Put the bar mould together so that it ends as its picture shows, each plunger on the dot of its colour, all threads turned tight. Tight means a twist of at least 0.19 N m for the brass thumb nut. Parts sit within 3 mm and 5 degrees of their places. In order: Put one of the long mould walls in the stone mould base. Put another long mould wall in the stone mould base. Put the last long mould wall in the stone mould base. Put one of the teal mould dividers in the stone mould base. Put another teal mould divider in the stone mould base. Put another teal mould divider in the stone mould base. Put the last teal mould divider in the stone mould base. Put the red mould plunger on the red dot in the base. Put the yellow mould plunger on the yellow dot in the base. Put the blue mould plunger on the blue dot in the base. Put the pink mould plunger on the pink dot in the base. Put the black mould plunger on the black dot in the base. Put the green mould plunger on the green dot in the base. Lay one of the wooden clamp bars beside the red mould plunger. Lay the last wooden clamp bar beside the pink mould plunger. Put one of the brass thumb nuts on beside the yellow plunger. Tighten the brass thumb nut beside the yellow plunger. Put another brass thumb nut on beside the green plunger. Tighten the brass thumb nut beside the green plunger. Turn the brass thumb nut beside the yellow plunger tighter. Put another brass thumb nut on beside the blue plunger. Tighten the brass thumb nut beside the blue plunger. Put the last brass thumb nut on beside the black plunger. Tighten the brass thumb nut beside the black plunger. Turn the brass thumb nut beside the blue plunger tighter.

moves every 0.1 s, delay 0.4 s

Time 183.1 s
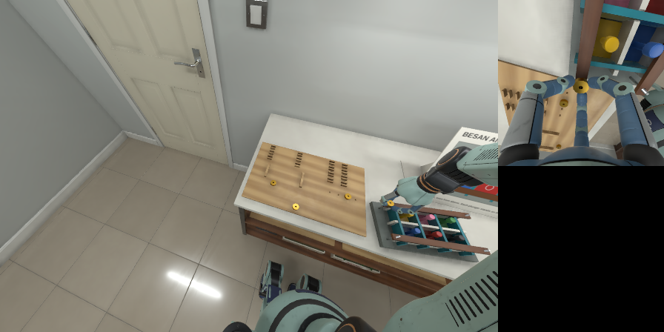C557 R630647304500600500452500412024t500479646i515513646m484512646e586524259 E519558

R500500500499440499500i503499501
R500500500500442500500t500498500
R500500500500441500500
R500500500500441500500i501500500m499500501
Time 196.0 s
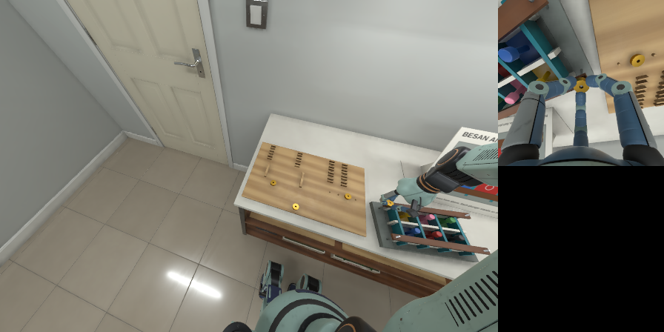C557 R630647304500600500479500598018t500484646i515508646m485508646e586524259 E519558

R500499500501556500500
R500499500501555500500
R500499501500555500500
R500499501500555501500
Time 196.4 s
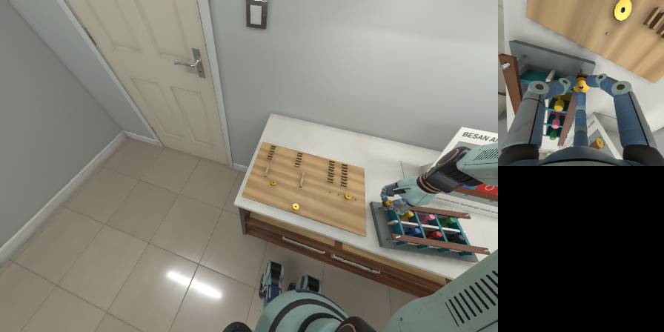C557 R630647303500600500558500581018t500484646i515508646m485508646e586524259 E519558

R501499500501556500500
R501499500501557500500
R500499500501556500500
R501499500500555500500
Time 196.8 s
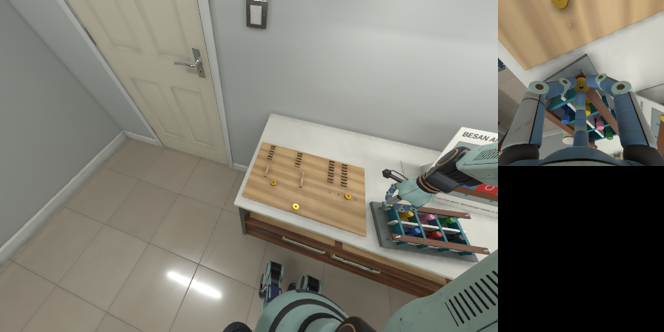C557 R630647304500600500599500513018t500484646i515508646m485508646e586524260 E519558

R501499500500555500500
R501499500501555500500
R501499500501555500500
R501499500500556500500
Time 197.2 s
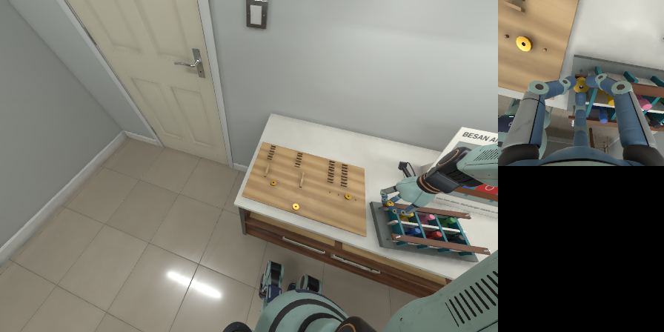C557 R630647304500600500576500435018t500483646i515508646m485508646e586524259 E519558

R501499500500557500500
R501499500500556500500
R501499499500544500500
R500499499500522500500
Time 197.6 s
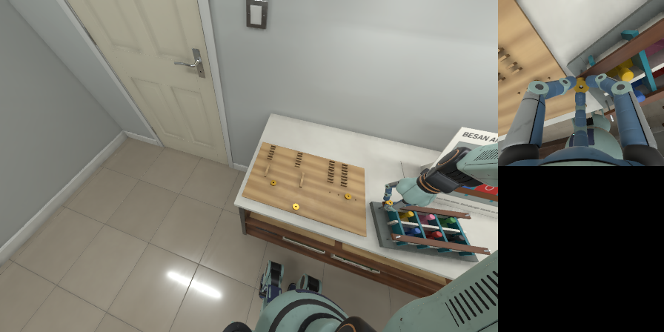C557 R630647304500600500503500400018t500484646i515508646m485508646e586524259 E519558

hold
hold
R500499499500498500500t500515493i481489488m519491489
R500499499500497500500t500505498i493496497m507497497
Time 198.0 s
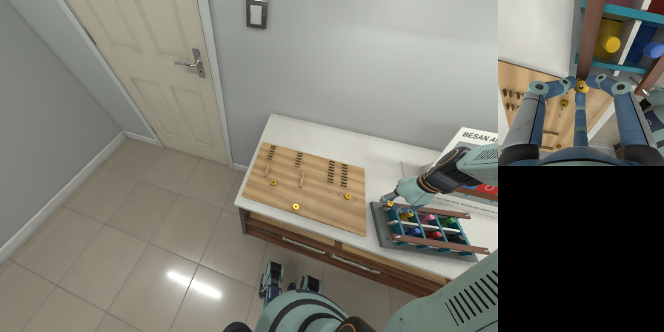C557 R630647304500600500446500416018t500484646i515508646m485508646e586524259 E519558

R501499499500496500500t500499500i501500500m499500500
R501500499500492500500t500497500i503501500m498501500
R500500500500473500500t500496500i504502500m497502500
R500500500500453500500t500494500i505503500m496503500
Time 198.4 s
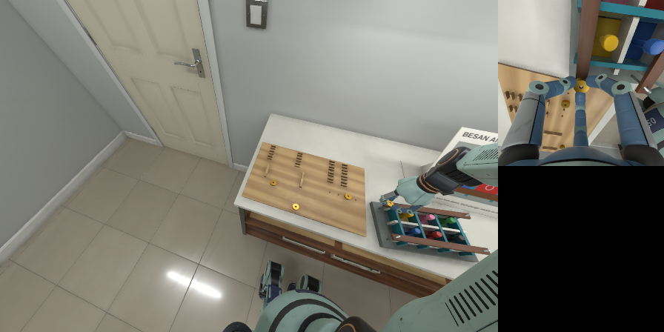C557 R630647304500600500447500415019t500483646i515509646m484508646e586524259 E519558

R500500500500443499500m497504500
R500500500499440499500m498502500
R500500500499441500500
R500500500499440500500
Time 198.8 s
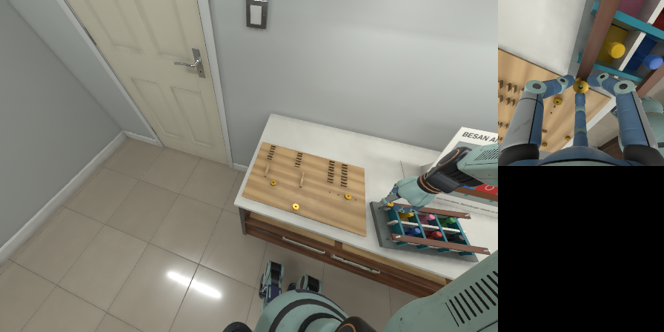C557 R630647304500600500483500401028t500478646i519511646m480510646e586524259 E519558

R500500500500440500500
R500500500500441500500
R500500500500442500500
R500500500499442500500
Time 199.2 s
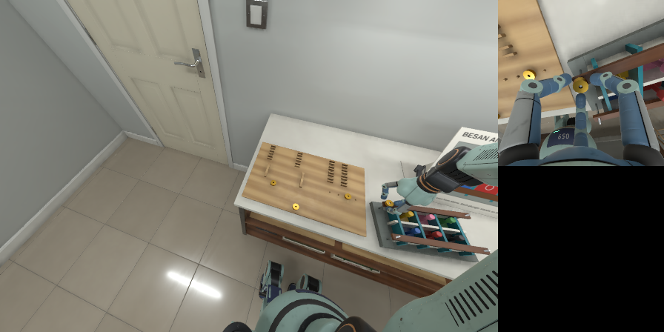C557 R630647304500600500566500425034t500475646i521512646m478512646e586524259 E519558

R500500500499440500500
R500500500500441500500
R500500500500441500500
R500500500500441500500
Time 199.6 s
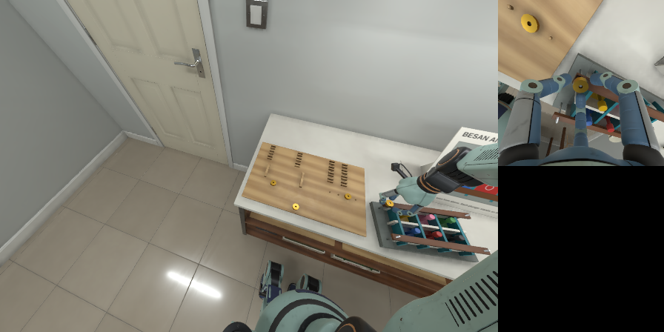C557 R630647304500600500600500504034t500475646i522512646m478512646e586524259 E519558

R500500500499441500500
R500500500499441499500
R500500500500440499500
R500500500500440500500
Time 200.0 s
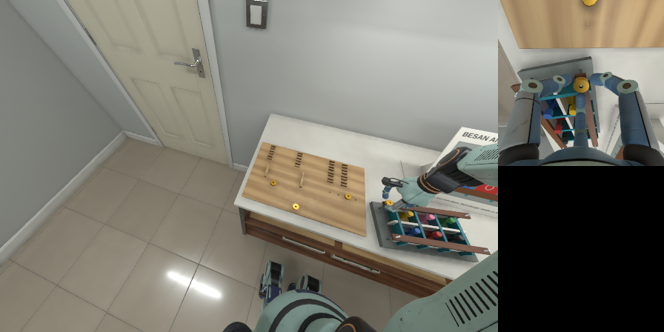C557 R630647304500600500560500580034t500475646i522512646m478512646e586524259 E519558

R500500500499441500500
R500500500499441500500
R500500500500442500500
R500500500500440499500
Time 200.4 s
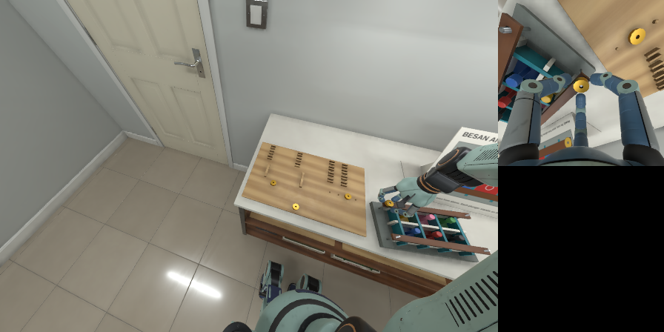C557 R630647304500600500475500597034t500475646i522512646m478512646e586524259 E519558

R500500500500440499500
R500500500499441500500
R500500500499441500500
R500500500500444499500
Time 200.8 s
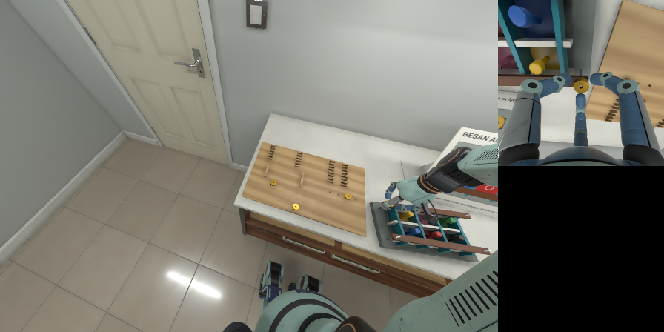C557 R630647304500600500409500542034t500475646i522512646m478512646e586524259 E519558

R500500500500465499500
R500500500500488500500
hold
R500500500500500500500
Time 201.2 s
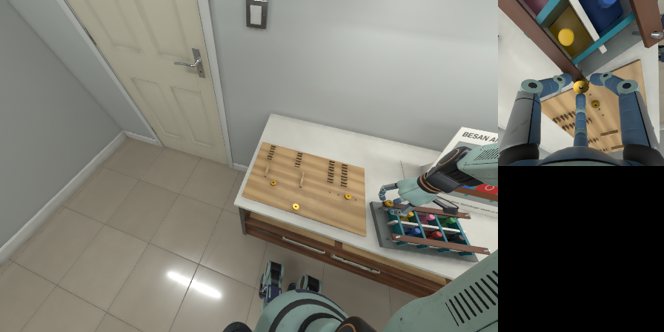C557 R630647304500600500409500458034t500475646i522512646m478512646e586524259 E519558

Rt500505500i496498500m504498500
hold
Rt500505500i496498500m504498500
Rt500505500i496498500m504498500
Rt500504500i496498500m504498500
